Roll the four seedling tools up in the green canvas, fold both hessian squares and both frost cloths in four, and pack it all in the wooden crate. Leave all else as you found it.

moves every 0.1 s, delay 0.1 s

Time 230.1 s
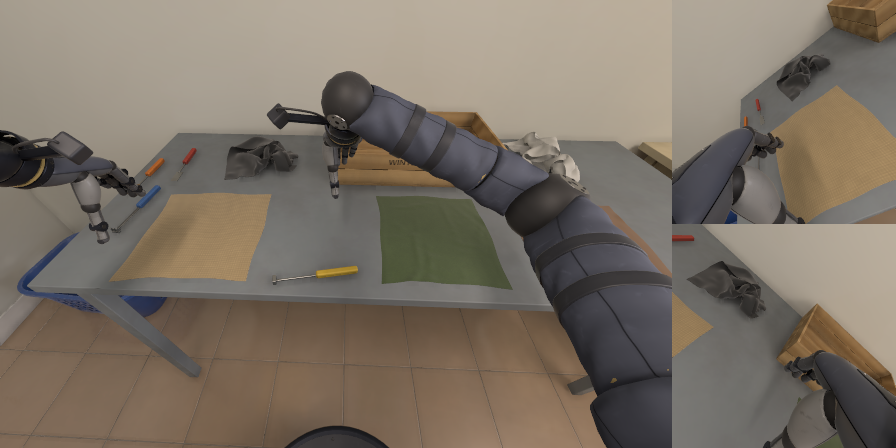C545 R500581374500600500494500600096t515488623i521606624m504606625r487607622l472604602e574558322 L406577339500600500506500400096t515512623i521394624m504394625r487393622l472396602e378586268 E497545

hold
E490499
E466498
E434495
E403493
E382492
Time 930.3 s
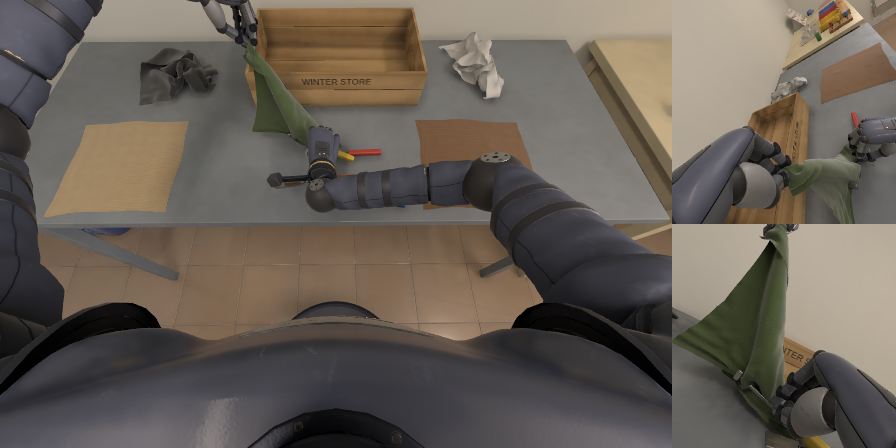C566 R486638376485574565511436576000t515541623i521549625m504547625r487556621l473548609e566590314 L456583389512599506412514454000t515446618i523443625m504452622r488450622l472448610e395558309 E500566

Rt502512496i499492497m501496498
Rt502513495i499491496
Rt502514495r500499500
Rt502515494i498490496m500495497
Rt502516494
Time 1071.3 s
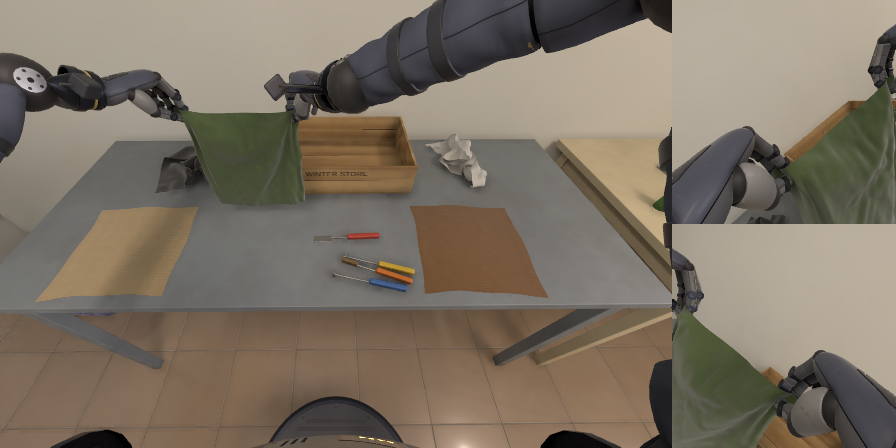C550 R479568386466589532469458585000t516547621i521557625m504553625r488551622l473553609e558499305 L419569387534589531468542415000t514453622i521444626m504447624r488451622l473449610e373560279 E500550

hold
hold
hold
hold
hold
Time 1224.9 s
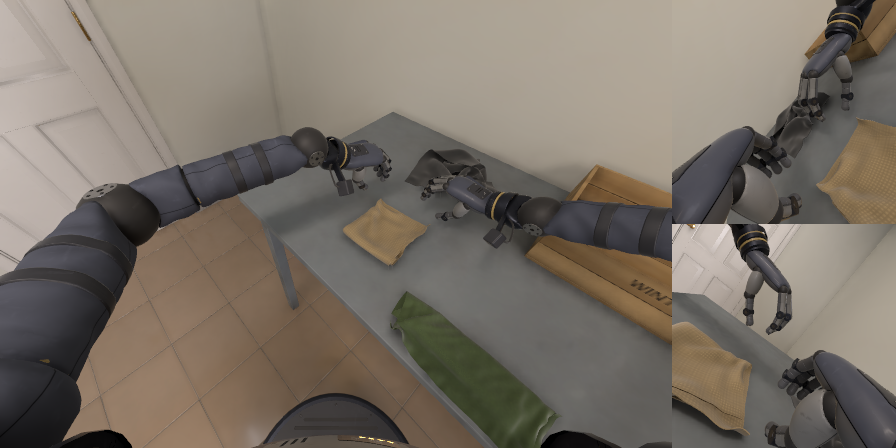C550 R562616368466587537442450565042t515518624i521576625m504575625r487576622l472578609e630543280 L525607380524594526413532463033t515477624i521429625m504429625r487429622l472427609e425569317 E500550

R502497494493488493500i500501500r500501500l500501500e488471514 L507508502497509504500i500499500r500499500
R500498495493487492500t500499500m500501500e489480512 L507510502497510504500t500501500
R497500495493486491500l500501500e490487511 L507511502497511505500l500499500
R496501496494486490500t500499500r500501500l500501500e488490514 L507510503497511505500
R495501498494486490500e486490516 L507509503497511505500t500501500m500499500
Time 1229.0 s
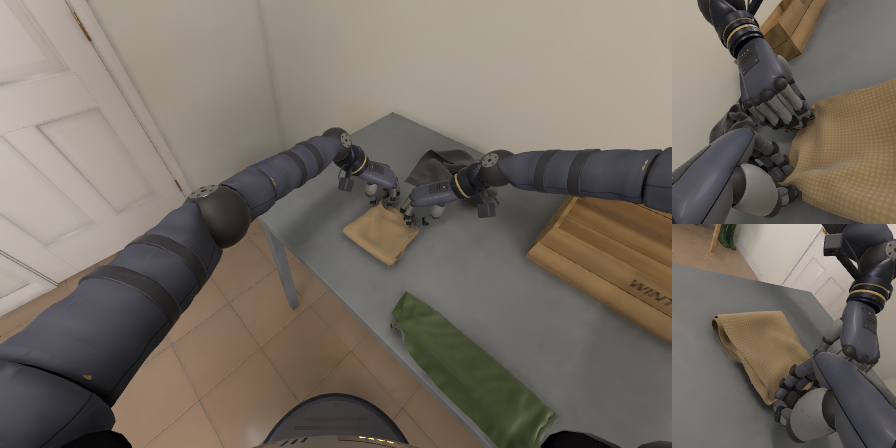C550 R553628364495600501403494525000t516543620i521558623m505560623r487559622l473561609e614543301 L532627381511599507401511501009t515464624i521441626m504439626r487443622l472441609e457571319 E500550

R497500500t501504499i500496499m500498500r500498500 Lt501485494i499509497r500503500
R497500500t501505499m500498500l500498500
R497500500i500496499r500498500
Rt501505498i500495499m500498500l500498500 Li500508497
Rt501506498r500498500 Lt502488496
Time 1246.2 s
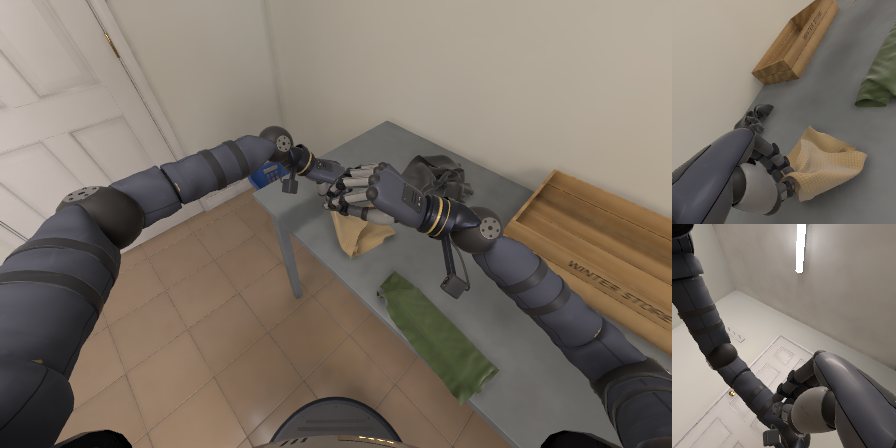C550 R502572330413535535463407502000t514543624i521553626m504550625r487551622l473553609e611606269 L501621377510599509402511486000t515459623i521444625m504443624r487448622l472446609e418569315 E500550

R526516538490525506500e517489488
R530527537488525501500
R532537534486525497500e515488489
R534543528485524493500e513489490
R535548521484521489500e513489491
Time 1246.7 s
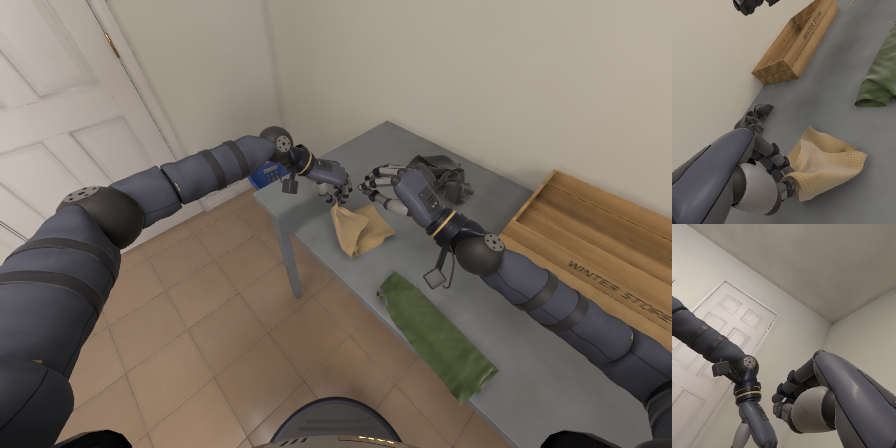C550 R518586349434544560472411535000t515543624i521553626m504550625r487551622l473553609e618601264 L501622377510599509402511486000t515459623i521444625m504443624r487448622l472446609e418569315 E500550

R534548514484518487500e512489493
R532546507485516487500e510489494
R529542502486513487500e508490495
R525536498488509488500e507492496
R520529496490507490500e506494497
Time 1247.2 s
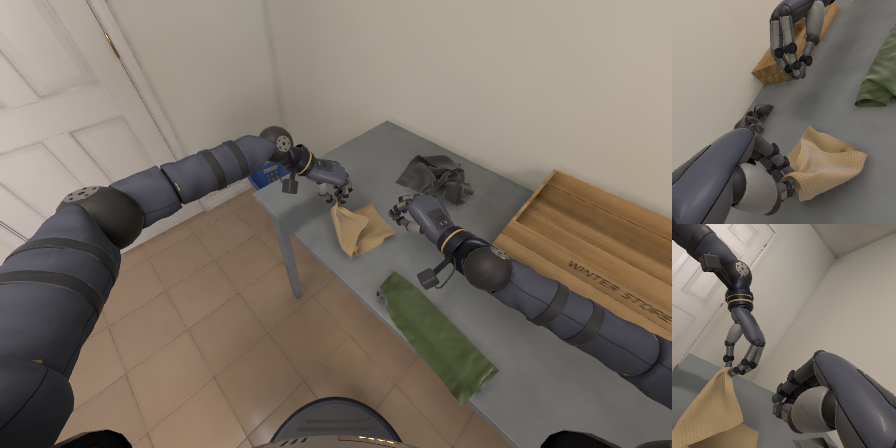C550 R537613355466574559469433567000t515543624i521553626m504550625r487551622l473553609e623595260 L501621377510599509402511486000t515459623i521444625m504443624r487448622l472446609e418569315 E500550

R515520496493505493500e504495498
R509511497495503496500e502497499
R503505499
R500501500
hold
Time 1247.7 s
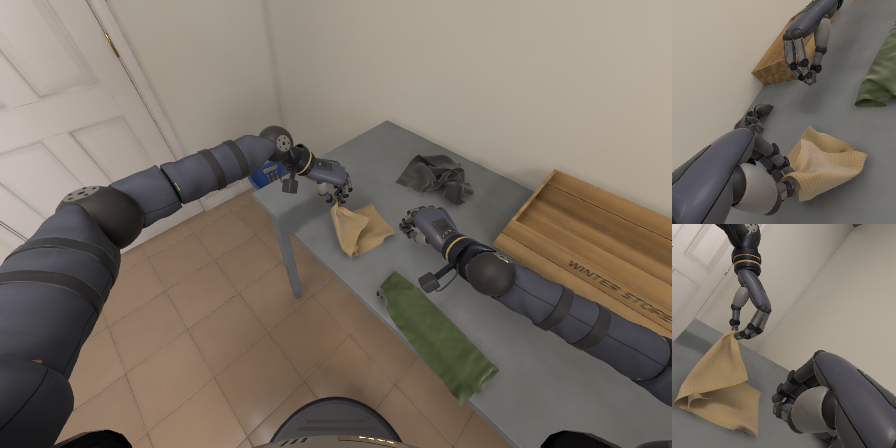C550 R543621353477582553468443575000t515543624i521553626m504550625r487551622l473553609e625593259 L501621377510599509402511486000t515459623i521444625m504443624r487448622l472446609e418569315 E500550

hold
L493503494500498497500
L485507489501495494500
L477512484501493490500
L472515480501492488500
L471519479501492488500
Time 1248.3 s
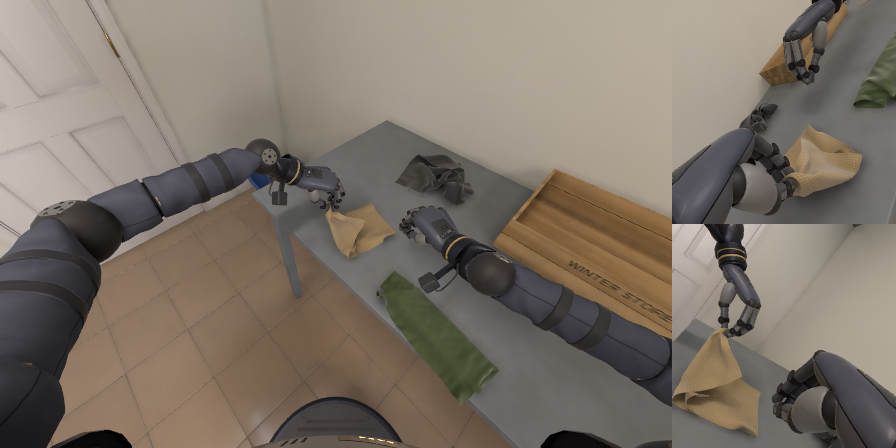C550 R543621353477582553468443575000t515543624i521553626m504550625r487551622l473553609e625593259 L494625371520597511405522478000t515459623i521443625m504443624r487448622l472446609e403575306 E500550

L473522479501491488500
L475524480501491487500
L476525481501492487500r500501500e478524463
L478525483502492489500
L482524486502493491500
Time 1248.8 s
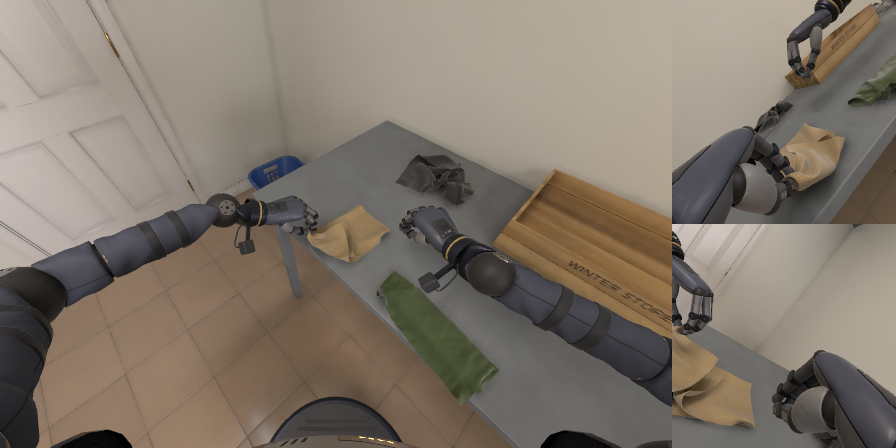C550 R543621353477582553468443575000t515543624i521553626m504550625r487551622l473553609e625593259 L480637361540590519418544464000t514458623i521443625m504443625r487448622l472446609e389588286 E500550

L487522488502495492500
L490518491503496494500
L494513493503497496500
L497509496502498497500
L498505498
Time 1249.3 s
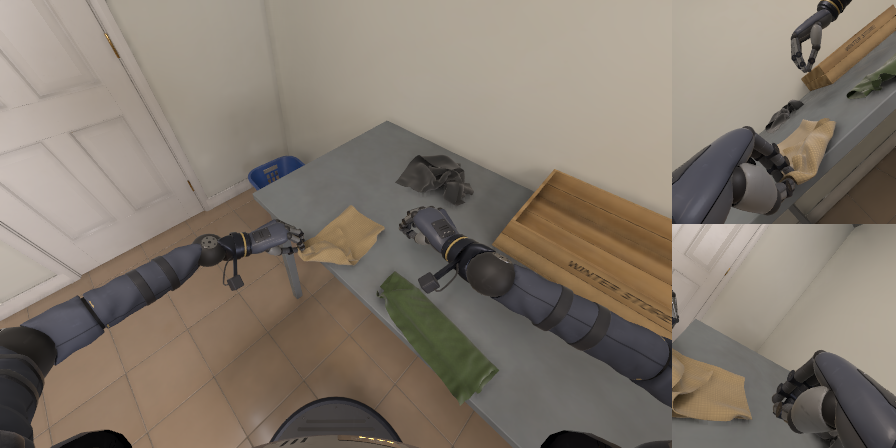C550 R543621353477582553468443575000t515543624i521553626m504550625r487551622l473553609e625593259 L475646356548584526426555460000t514458623i521443626m504443625r487449622l472446609e388599274 E500550

L499502499500499500500
L500500500
Ri500498499
Lm501503499
L500501500t502492497i500508497m501502499r500498500l500499500
L500504500t501502500i500501499m500498500r500493500l500494500
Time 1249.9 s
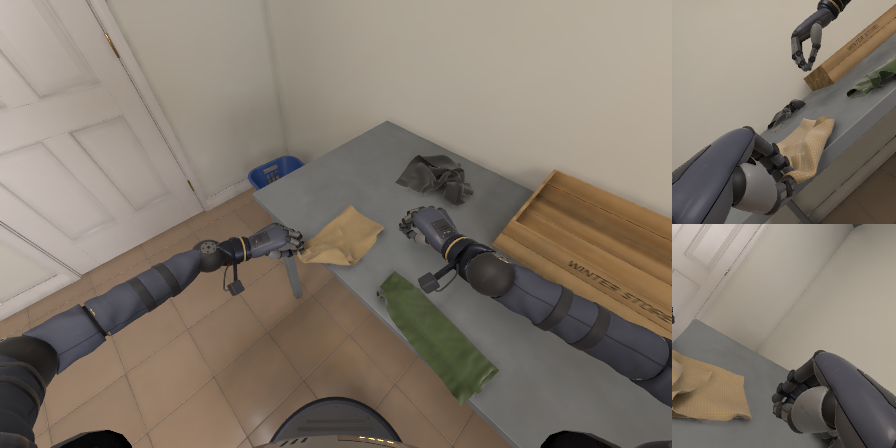C550 R543621353477582553468443575000t515543624i521553626m504550625r487551622l473553609e625593259 L474648355549583527428556459000t514458623i521443626m504443625r487449622l472446609e389600272 E500550

R499501499t500501499i500499499m500501499r500502500l500501500 L500505500t501508502i500497500m500496501r500491500l500492500
R498501499500499499500t500497500i500502500m500503500r500504500l500504500 L500504500t500510502i500495500r500492500
R498501499t500493500i500504500m500506500r500506500l500505500 L500503500t500511501i500492500m500495500r500493500l500492500
R498502500499499500500r500505500l500505500 L500502500t500505500i500496500m500497500r500497500l500496500
R498503500499499500500t500494500i500504500m500505500r500505500l500505500 Lt500505500i500495500m500495500r500495500l501494500
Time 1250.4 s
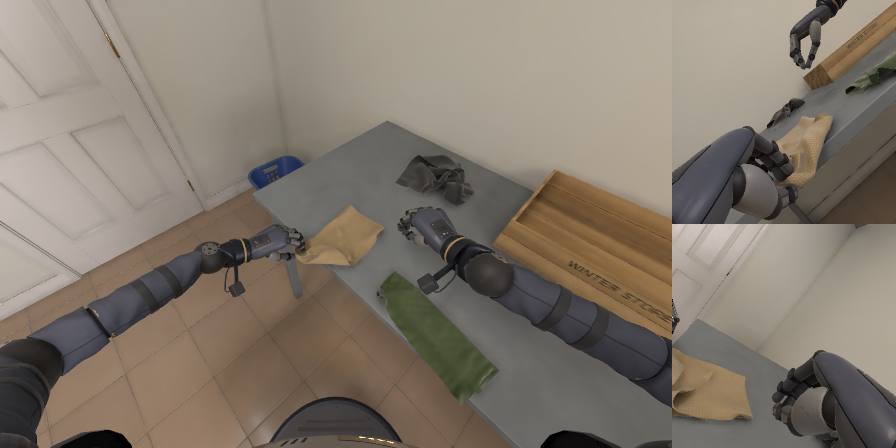C550 R543622353477582552467443575001t515539624i522556625m504555625r487555622l473557609e625594259 L474650355548583527428556459017t515469624i521437625m504438625r487437622l472436609e390602272 E500550

R498503500499499499500t500495500i500504500m500505500r500505500l500505500 L498500499
R497505500499499499500l500504500 L489496497t500504500i500496500m500495500r500495500l500495500
R495506501498498499500t501496500i499504500m500504500r500504500l500504500 L480491495t500503500i500497500
R495507501498497499500m500503500l500503500 L479486495t500503500l500497500
R495507501498498499500t500496500i500504500m500504500r500504500l500504500 L484483498t500499500i500501500m500501500r500501500l500501500e486485496
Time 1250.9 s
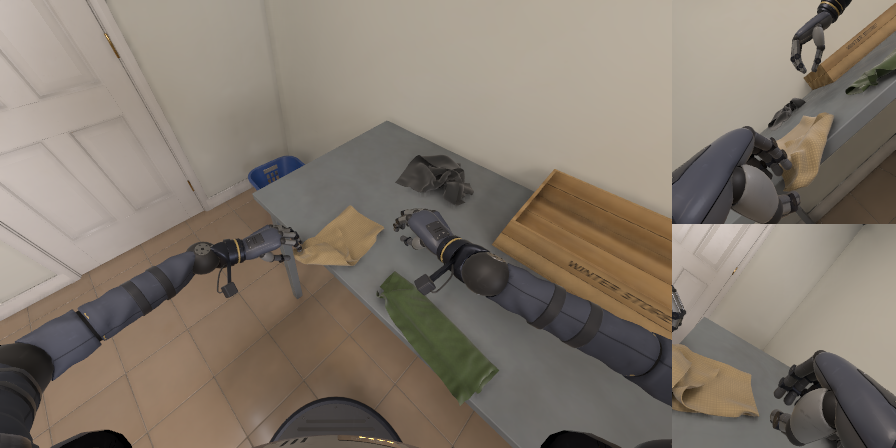C550 R541624353477584549463446576014t515532624i521562625m504562625r487562622l473564609e624594261 L468647354548583528428556459028t515474624i521432625m504431625r487431622l472429609e386599268 E500550

R496507500498498499500 L497477504501500502500m500502500e488480508
R497506501498497499500t500496500i500503500m500503500r500503500l500503500 L509471512501499504500t500495500i500503500m500504500r500504500l500504500
R498506500498497499500i500502500 L518468519501497506500t500499500i501500500m500501500r500504500l500504500
R498506500499498500500t500497500i500503500m500503500r500503500l500503500 L523470523501497508500t501494499i500502500m500502500r500506500l500505500
R498506501499498500500 L524478524501497508500t500497500i500503500m500504500r500503500
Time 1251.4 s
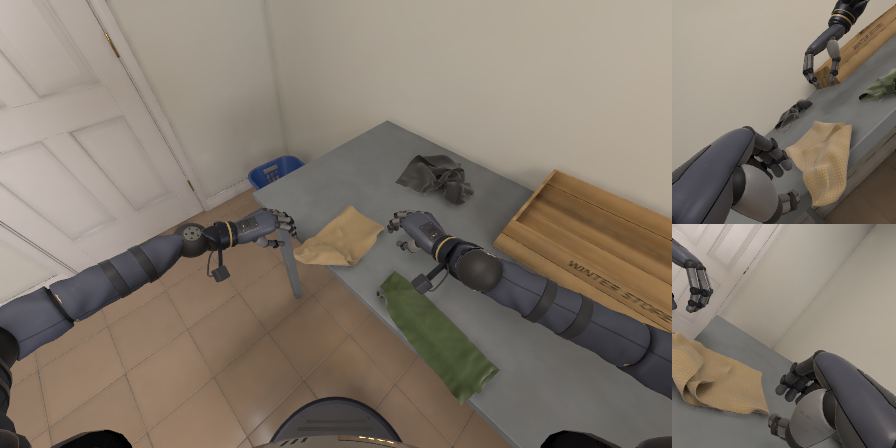C550 R539628353476586545459449576024t515527624i521566625m504566625r487567622l473569609e624593264 L471633360541586530425551458023t515472624i521433625m504434625r487435622l472433609e382583281 E500550

R498506501499498499500i500502500m500502500r500502500l500502500 L524488523501497507500t500496500i500504500m500505500r500504500l500504500
R497504502499498499500 L526495522501497506500t500497500i500504500m500505499e520482533
R497504502499498500500t500498500i500502500m500502500r500502500l500502500 L528499521500497505500t500496500i500504500m500505500r500504500l500504500e525500526
R498505502499498500500 L530502520500497506500i500505500
R498505503499498499500t500498500i500502500m500502500 L533504520500497506500i500501500m500501500r500503500l500503500
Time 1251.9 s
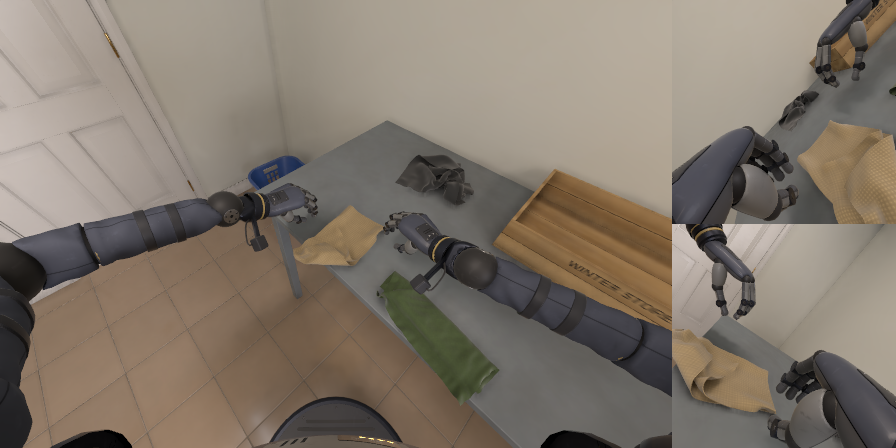C550 R537631354475587542456451575029t515525624i521569625m504569625r487570622l473572609e623593266 L485629372529590533421542455010t515465624i521439625m504441625r487441622l472439609e394577299 E500550

R497504503499498499500 L536508519500497505500t501493498i500504499m500502499
R497504503499498500500t500498501r500501500l499501500 L539511519500497505500t500496500i500505500m500505500r500505500l500505500
R497504503499498500500 L541515519499497506500i500504500r500505500l500506500
R497504503l500501500 L541519518499497505500t499499501i500504500m500505500r500505500
R497503503500499500500 L538520516500497504500t500497500i500505500
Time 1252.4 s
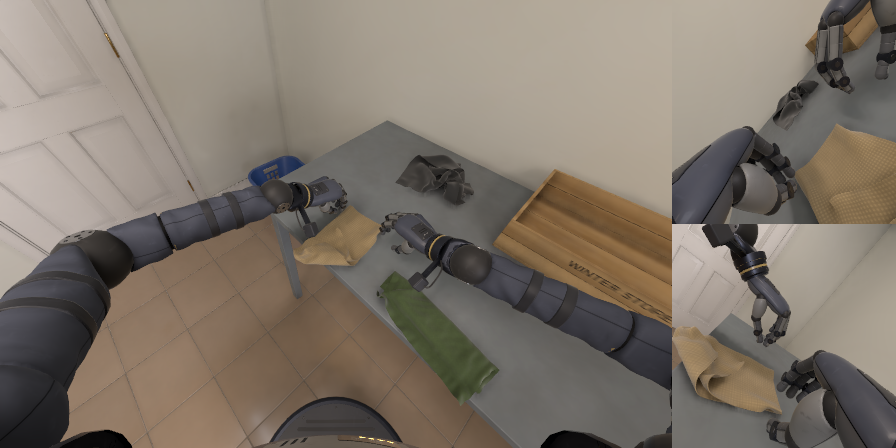C550 R535634355475588540452453574033t514522625i521571625m504571625r487571622l472573609e622593269 L506635383517593533420532450000t515461624i521445625m504447625r487447622l472446610e418585309 E500550

R497502502 L533520513500498504500t500498500i500502500m500501500
R498501501 L525516509499499503500t500494498i500503499m500502499
R499501501 L517512506500499502500t501488496i499506498m500504499
L508507504t502483493i499508496m500505498
Lt501493497i499504498m500502499
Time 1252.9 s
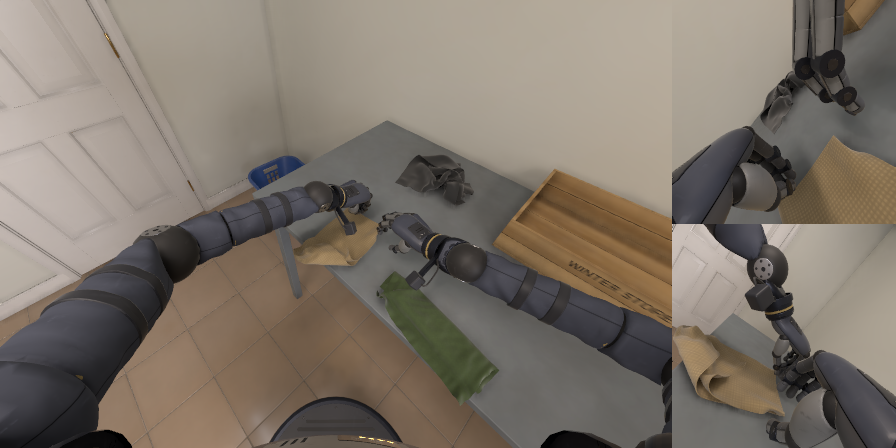C550 R534635356474588540452453574033t514522625i521571625m504571625r487571622l473573609e621593270 L520643389511594532419527447000t515457624i521448625m504450625r487449622l472447609e434587312 E500550

Lt501498500i500502499m500501500
Lt501499500i500502500
Lm500501500
L500503500
L500506500t500497499i500503499
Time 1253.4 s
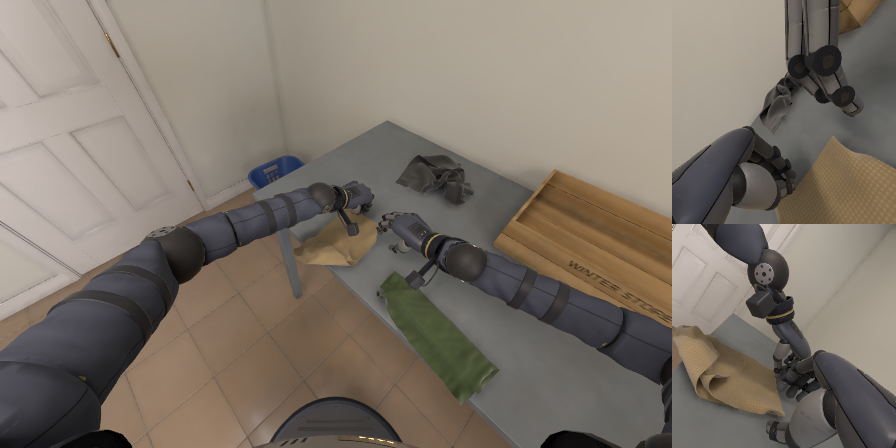C550 R534635356474588540452453574033t514522625i521571625m504571625r487571622l473573609e621593270 L520644389511594533420528447000t515457624i521447626m504450625r487449622l472447609e435588312 E500550

L500509499
L500510500
L502510501i499503499
L504508502
L509505504
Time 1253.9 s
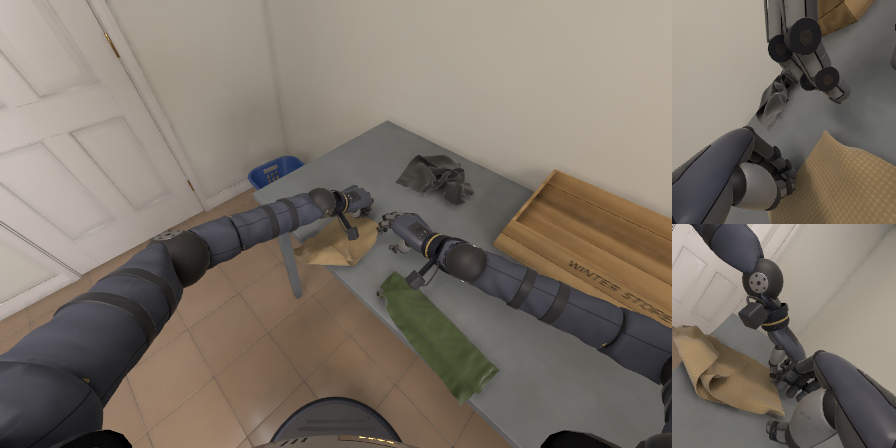C550 R534635356474588540452453574033t514522625i521571625m504571625r487571622l473573609e621593270 L521649390511594533420527447000t515457624i521447626m504450625r487449622l472447609e437589312 E500550

L513502507r500502500l500501500
L516500508t502491497i500506498m501503499r500504500l501504500
L516500508t502485494i499509496m501504498
L515500507t502484494i499509496m500505498
L513500507i499509496
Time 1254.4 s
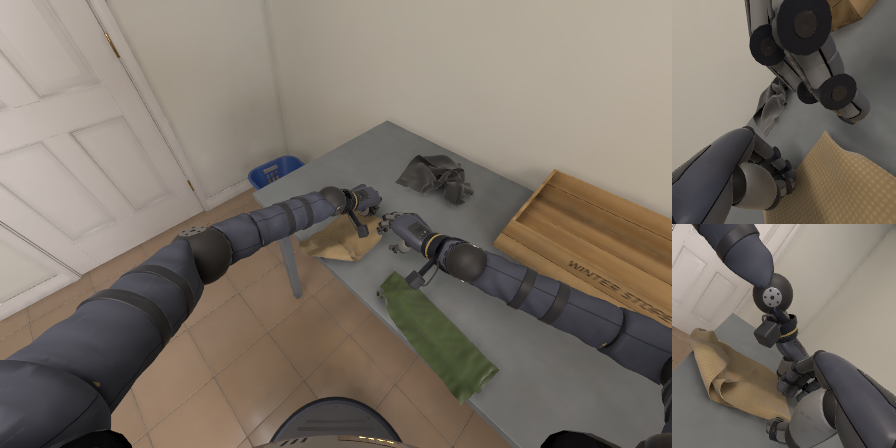C550 R534635356474588540452453574033t514522625i521571625m504571625r487571622l473573609e621593270 L528650393511594532420527447000t515456624i521448626m504451625r487453622l472450610e448588313 E500550

R499500500500499500500 L509500505
L506500504
R500500500 L503500502t503486494i499510496
hold
hold
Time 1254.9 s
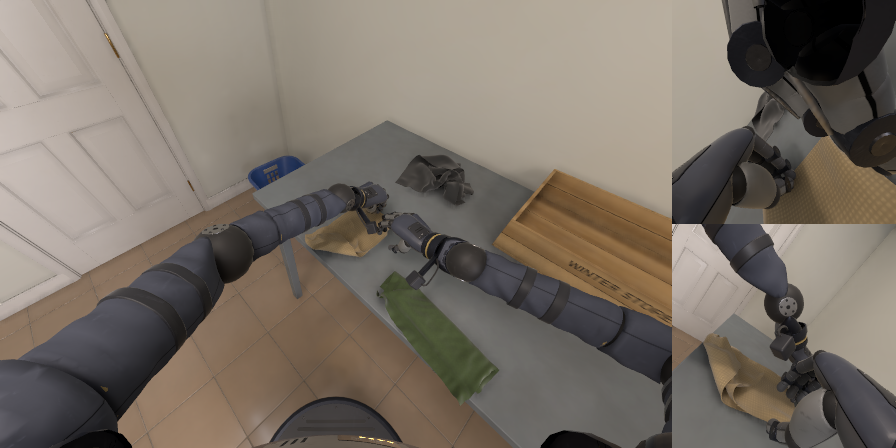C550 R534635356474588539451453573033t514522625i521571625m504571625r487571622l473573609e621593270 L532650395511594532420527447000t514455623i521448625m503451625r487453622l473451609e456587313 E500550

hold
L499495500
L497489500500502499500
L493487501501505498500e485494505
L489489500501506497500
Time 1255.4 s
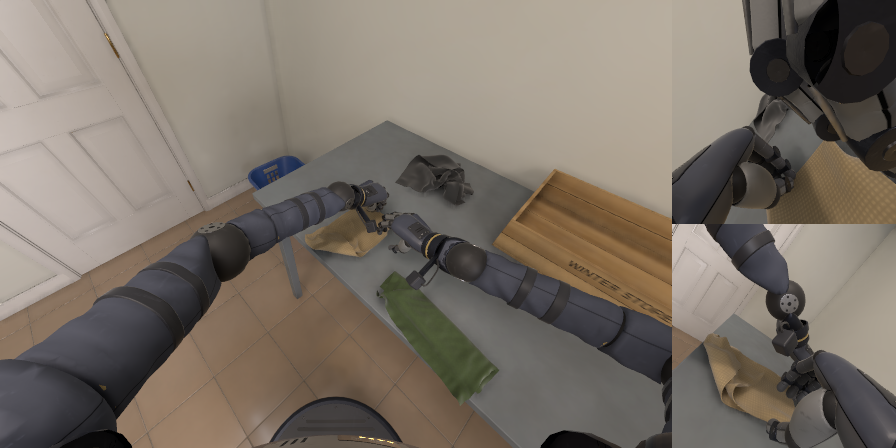C550 R534635356474588539451453573033t514522625i521571625m504571625r487571622l473573609e621593270 L531647395513594532419528449000t514455623i521447626m503451625r487453622l473451609e452585314 E500550

L484494499501509495500
L480498498501512494500t502489496i499509497m501502498r500496500l500496500
L477500498502514493500
L475500498502514492500m501503498
L476501498502514492500t502493498i500506498m500502499
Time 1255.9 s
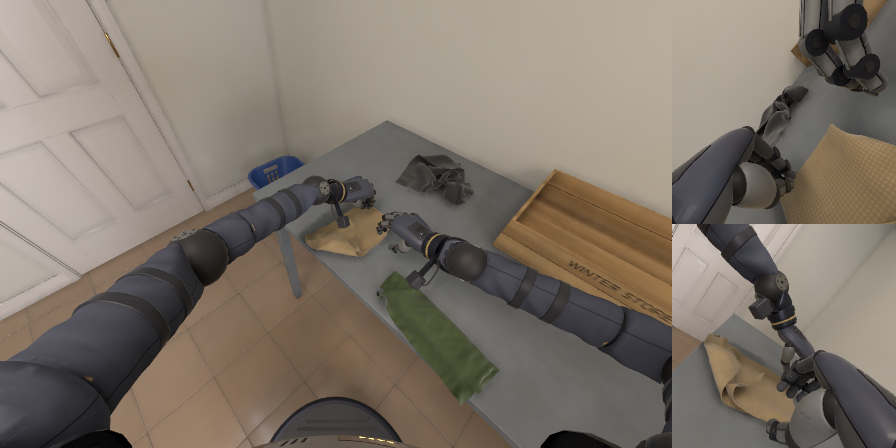C550 R534635356474588539451453573033t514522625i521571625m504571625r487571622l473573609e621593270 L523644395527591531414537465000t514455623i521447626m504450625r487450622l473448609e444590311 E500550

L480501498501512493500t501499500i501503499m500501500
L489503498501508495500t501500499i500502499
L496506499i500502499m500500499
L500508499m500501499
L500509500t500497499i500503499
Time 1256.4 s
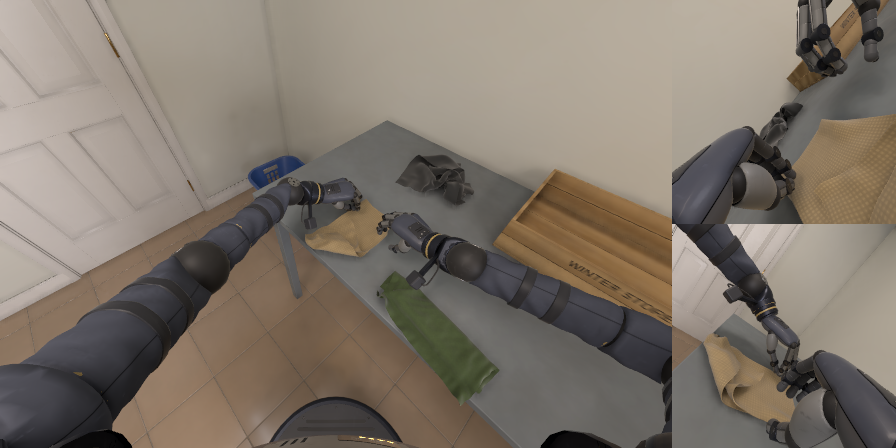C550 R534635356474588539451453573033t514522625i521571625m504571625r487571622l473573609e621593270 L515646394542587527414547481000t515457623i521447626m504450625r487449622l473447609e446593309 E500550

L500509500
L500506500m501502500r500504500l500502500
L500503500t501492497i499505498m501503499l500504500
Lt502485495i499509497m501505498
Lt502484494i499510496
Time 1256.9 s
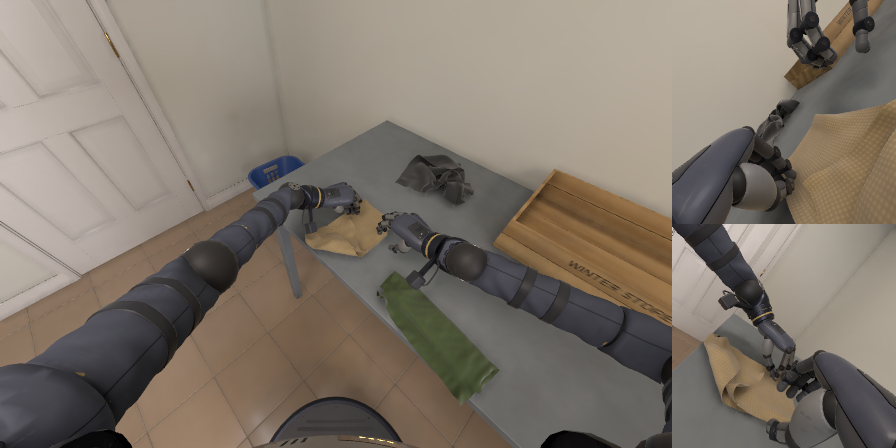C550 R534635356474588539451453573033t514522625i521571625m504571625r487571622l473573609e621593270 L515650394542587527414547481000t514456623i521448626m504451625r487453622l473450610e448593310 E500550

hold
Li498510496
L500500500m500505497
Rt501502500i500499500m500499500r500499500l500499500
R497505501502499501500
R493511504504497503500t500503500i500497500m500497500r500497500l500497500
R490515506505496504500t500505499i500498500m500499500
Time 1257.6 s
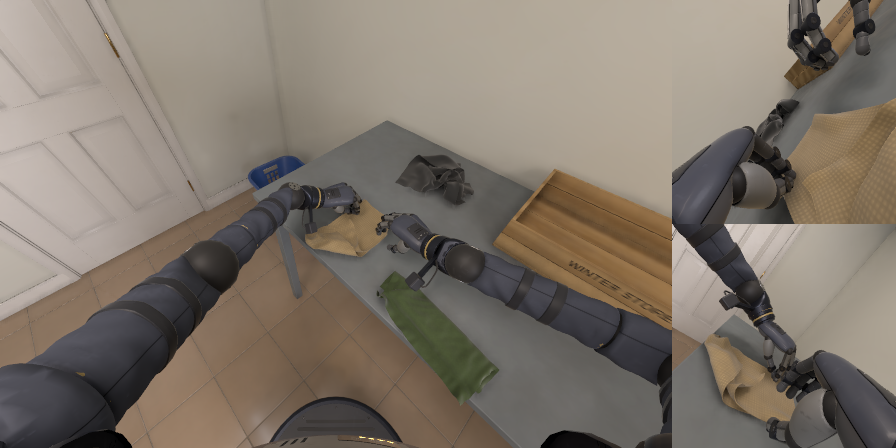C550 R533637357471586541451450571030t515524625i521569625m504569625r487570622l473572609e620596269 L515650394541587527414547481000t514454623i521447626m504451625r487453622l473451609e449593310 E500550

R488517508506495504500t500502500i500498500m500498500
R487516508506496504500
R487513508504497503500
R487510507
R488507507
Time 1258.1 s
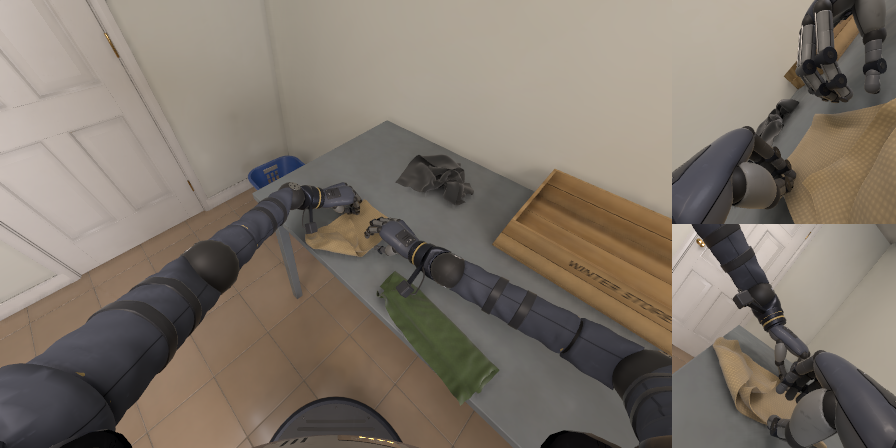C550 R526644361464581546449441563026t515526625i521567625m504567625r487568622l473571609e613603269 L515650394541587527414547481000t514454623i521447626m504451625r487453622l473451609e449593310 E500550

R489505507
R489504507
R489502507
R489501506
R490500505
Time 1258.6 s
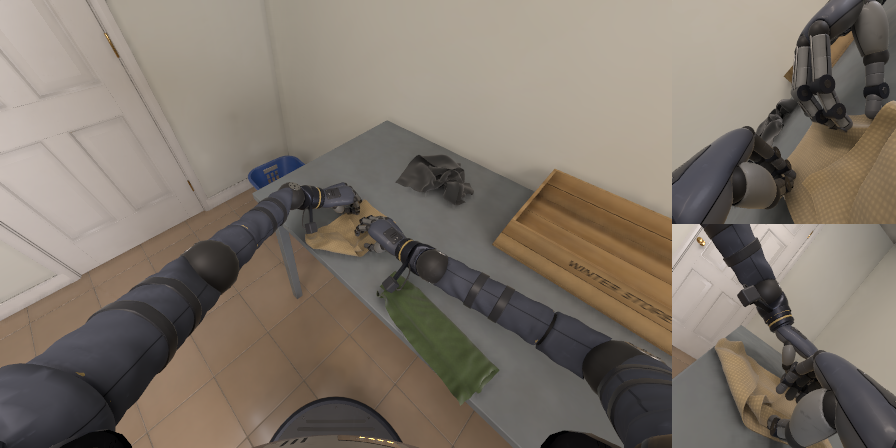C550 R519647366464581546449441563026t515526625i521567625m504567625r487568622l473571609e606607274 L515650394541587527414547481000t514454623i521447626m504451625r487453622l473451609e449593310 E500550

R492500505
R494500504
R495500502
hold
hold
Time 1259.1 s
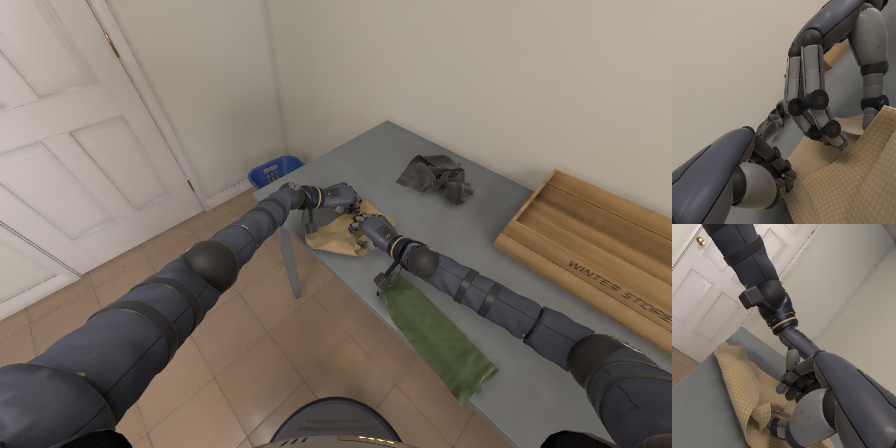C550 R516647367464581546449441563026t515526625i521567625m504567625r487568622l473571609e604608276 L515650394541587527414547481000t514454623i521447626m504451625r487453622l473451609e449593310 E500550

hold
R498497499
R495495498
R492494495
R490493492
R488493489499501499500
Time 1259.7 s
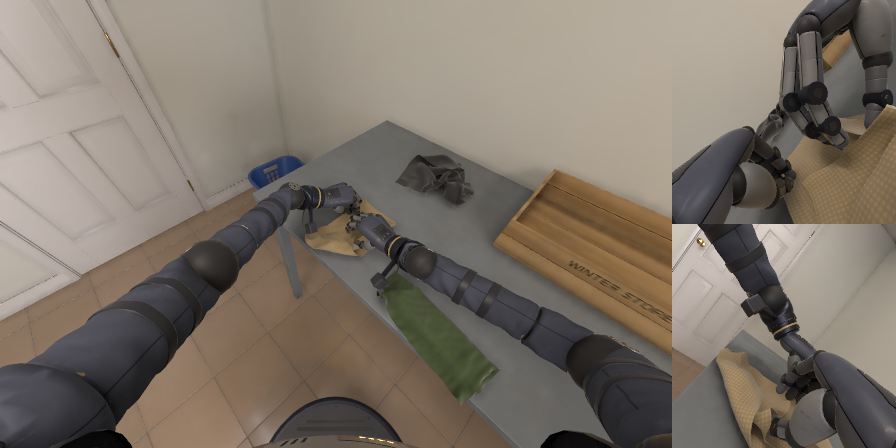C550 R513644365464581546449441563026t515526625i521567625m504567625r487568622l473571609e603609276 L515650394541587527414547481000t514454623i521447626m504451625r487453622l473451609e449593310 E500550

R486494486497502498500
R484495484495503497500e495502502
R483496483495503496500e493502504
R484497483496502497500
R484499483498501498500
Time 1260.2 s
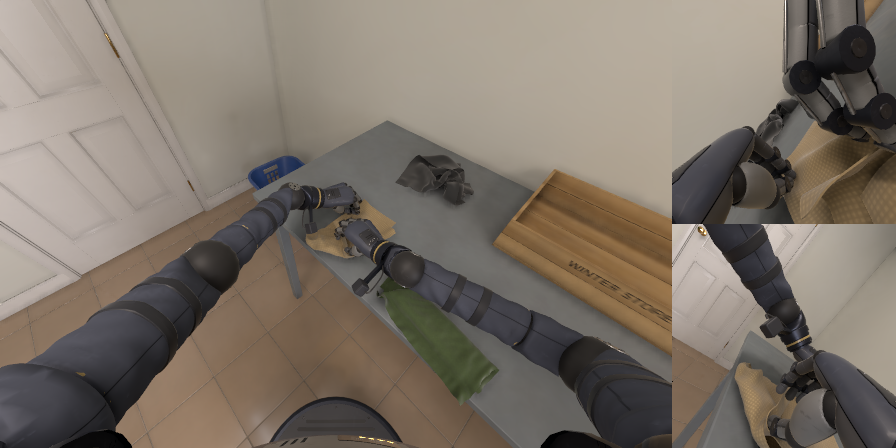C550 R506642357470586542450448569026t515526625i521567625m504567625r487568622l473571609e600610276 L515650394541587527414547481000t514454623i521447626m504451625r487453622l473451609e449593310 E500550

R485501483499501499500
R485502483
R486503483
R486503483
R485503483
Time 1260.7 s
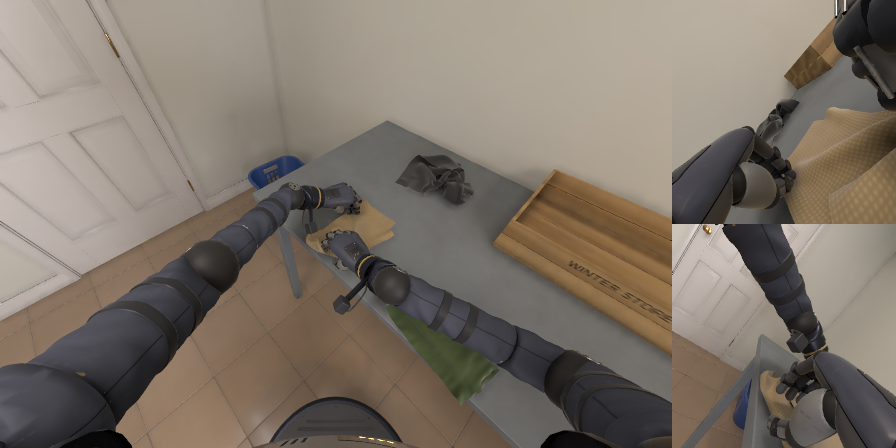C550 R497643347471587541450450571026t515526625i521567625m504567625r487568622l473571609e594617271 L515650394541587527414547481000t514454623i521447626m504451625r487453622l473451609e449593310 E500550

R485504482
R485504481
R485504481
R486504483
R488504485e492506493
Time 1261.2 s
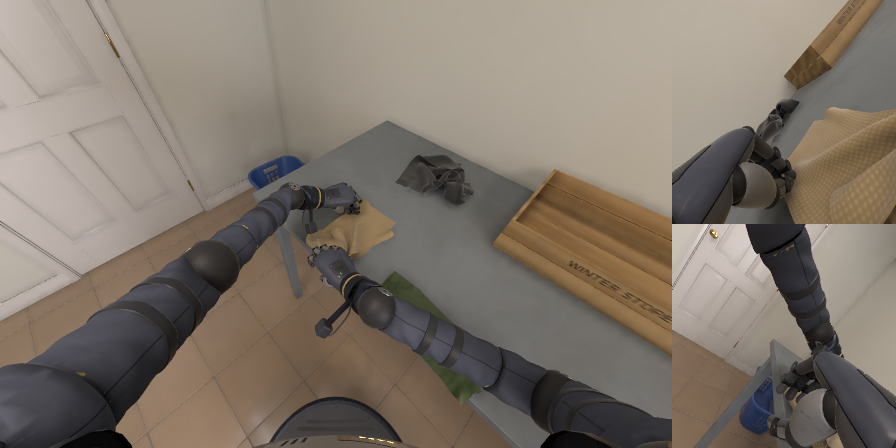C550 R489645337471587541450450571026t515526625i521567625m504567625r487568622l473571609e587622265 L515650394541587527414547481000t514454623i521447626m504451625r487453622l473451609e449593310 E500550

R491503488
R493503491
R496502495
hold
hold
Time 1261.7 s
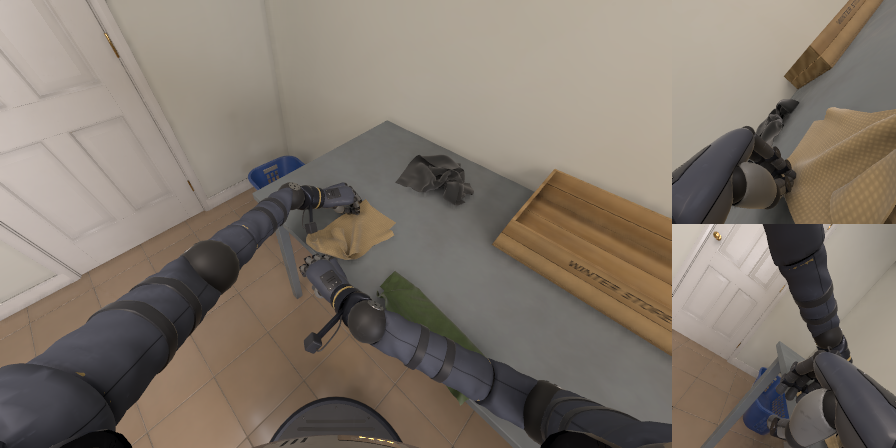C550 R486647333471587541450450571026t515526625i521567625m504567625r487568622l473571609e585624263 L515650394541587527414547481000t514454623i521447626m504451625r487453622l473451609e449593310 E500550

R502494499499501499500t500499500i500501500m500501500 L500496500500499500500
R504488496498502499500t500498500i500502500m500502500r500501500l500501500 L500491500500498500500
R507484494497502498500 L499486500500497500500
R509482493496502497500r500502500l500502500 L499483500500497500500
R512481494496501497500i500501500m500501500 L498481499500496500500e477497501
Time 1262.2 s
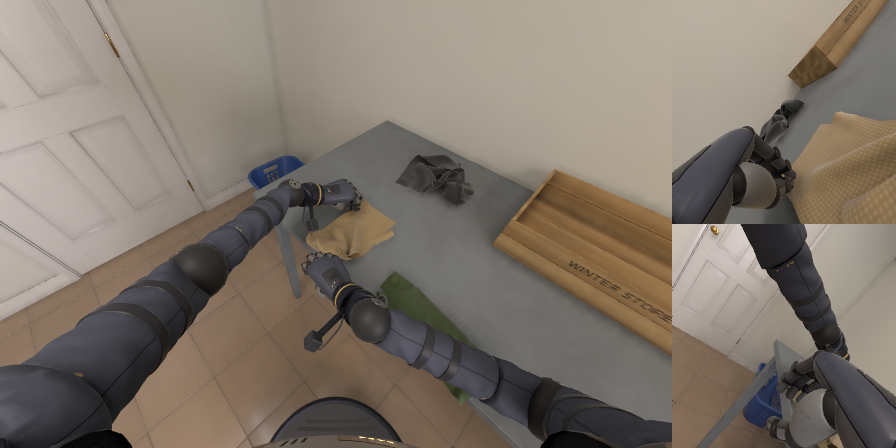C550 R489640331475589538451455574029t515524625i521569625m504569625r487569622l473572609e587623265 L515644394540587529414547478000t514454623i521447626m504451625r487453622l473451609e442595309 E500550

R517482497497500497500t500499500i500501500m500501500r500502500 L495480498499495501500
R525481503497499498500 L487478497498495502500t502491497i499507497m500502499r500497500l499498500
R532481509497498498500t500498500i500501500m500501500l500501500 L481478496497495502500t501500500i500502499m500498500r500494500l500496500
R537482516497497498500e537472515 L476478495496494502500t501510501i500494499m500491500r500490500l500490500
R539485520497497499500i500501500m500501500r500501500l500501500e538467514 L474478494496494502500t501507501i500498500m500495500r500494500l500492500
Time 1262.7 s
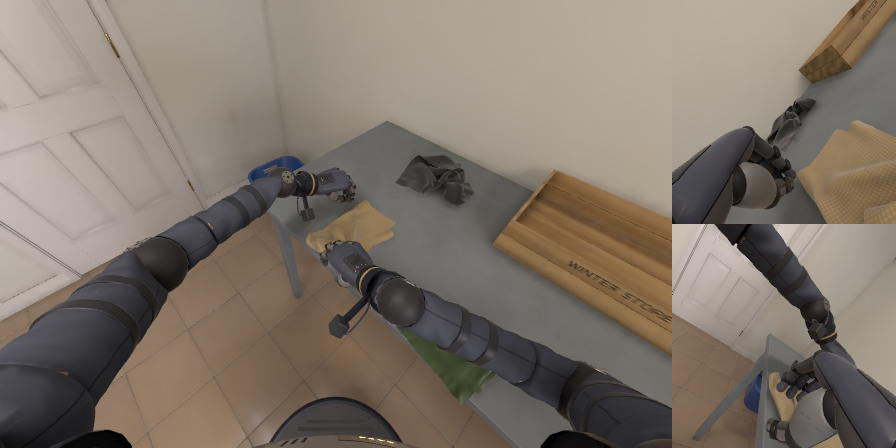C550 R504630333478592532447461575032t515523625i521571625m504571625r487571622l473573609e601613270 L507633392534590529416543467000t514457624i521446625m504447625r487447622l473446609e424589309 E500550

R538488524497497498500i500501500 L473479494496494502500t501510501i500493500m500492500r500491500l500492500
R536490526498498498500t500499500i500501500m500501500l499502500 L473479495495494502500t500505500i500496500m500496500r500495500l500495500
R532494527498498498500i500501500 L474480496494494501500t500506500i500494500m500494500r500494500l500494500
R528499529497497498500t500498500i500501500m500502500r501501500 L476480496494494500500i500497500m500497500r500497500
R526503530497497498500i500501500 L478481496493494500500t500505500i500496500m500495500r500495500l500495500e480481497
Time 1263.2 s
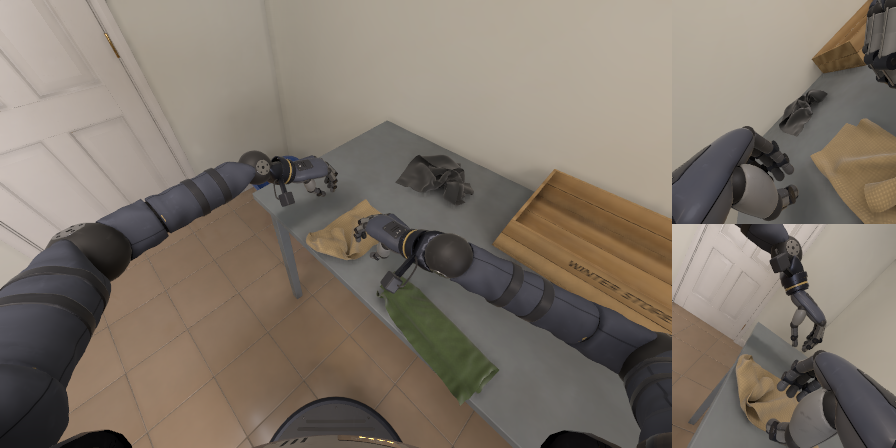C550 R523626348480594526442467574035t515522625i521572625m504572625r487572622l472575609e615597276 L492621389528593524419537453015t515468624i521438625m504438625r487438622l472436609e408578307 E500550

R526505530497498498500i500501500r500502500l500501500 L479481497492494499500i500497500e483482497
R526509529497498498500i500501500 L479482498491494499500t500504500i500496500m500496500r500496500l500496500e486485497
R525511530497498498500t500499500i500501500m500501500l500501500 L480482498490494498500t500504500i500496500m500497500r500497500l500497500e488487497
R523513528498498498500i500501500 L482484498490495498500m500497500r500497500l500497500
R521513526499498498500l500501500 L483487498491496498500t500503500i500497500m500497500r500497500l500497500
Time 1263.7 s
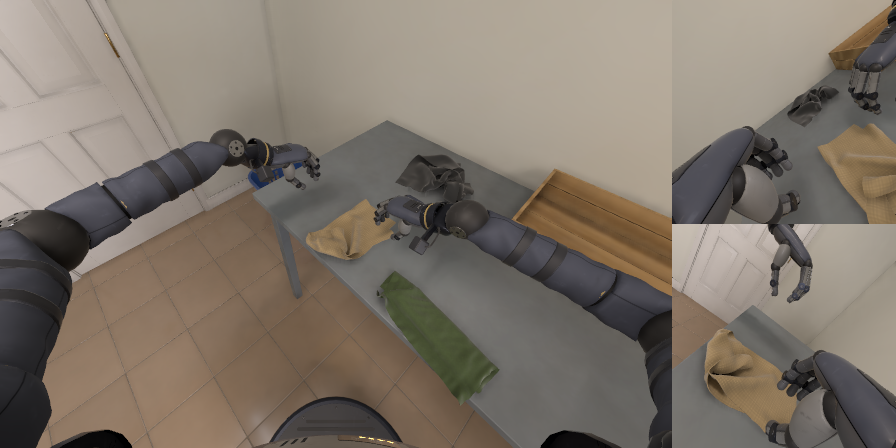C550 R535630363483596521438473573038t515520625i521573625m504574625r487574622l472576609e618589281 L482612387529595513426530440026t515473624i521433625m504433625r487432622l472430609e401571306 E500550

R516512520499499498500 L487490499493496498500
R511509514499500499500 L491493500495497499500
R506505507 L496496499
R502502502500500500500
L500499500500500500500
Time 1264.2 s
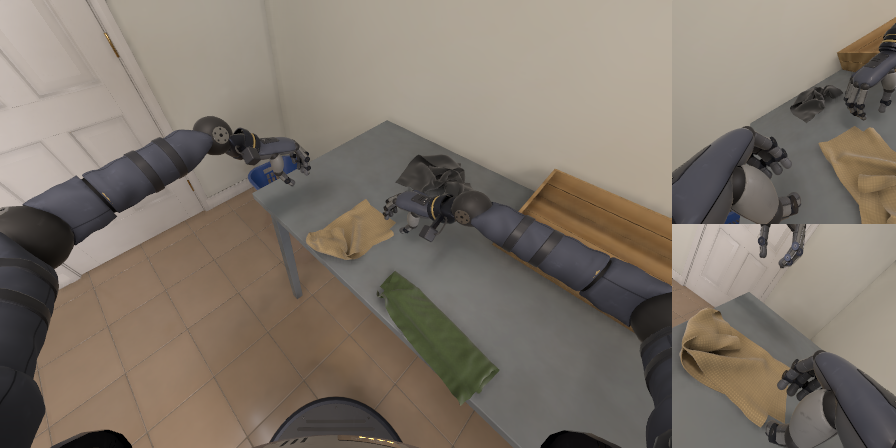C550 R542635371484597518436476573039t514520625i521574625m504574625r487574622l472577609e617587284 L477608386530595505430526434030t515475624i521431625m504430625r487430622l472428609e398568305 E500550

hold
hold
hold
R500500499
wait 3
R499500500 L508508496500503501500t500501500i500499500m500499500l500499500
R499501500499499499500 L516516492501506503500t500503500i500497500m500498500r500498500l500498500
